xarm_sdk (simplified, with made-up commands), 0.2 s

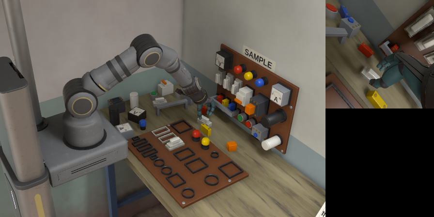R 601 15 49, -1 0 -100, 99 16 0, 36, tips 13 14 105, 17 63 106, 4 62 105. Base. Camera -361 -1138 1081, 45 70 -56, 84 -54 0
arm.set_servo_cartesian([600.8, 15.4, 49.0, -179.7, -0.2, 99.0])
arm.set_gripper_position(379)
arm.move_thumb(12.7, 14.3, 104.5)
arm.move_index(17.3, 63.3, 105.5)
arm.move_middle(3.7, 62.4, 105.2)
base.move(0.0, 0.0, 0.0)

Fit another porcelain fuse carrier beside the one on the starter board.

arm.set_servo_cartesian([600.8, 15.8, 40.9, -179.7, -0.1, 99.5])
arm.set_gripper_position(290)
arm.move_thumb(12.7, 18.3, 104.5)
arm.move_index(17.3, 57.3, 105.5)
arm.move_middle(3.7, 57.4, 105.1)
base.move(-0.2, 0.1, 0.0)
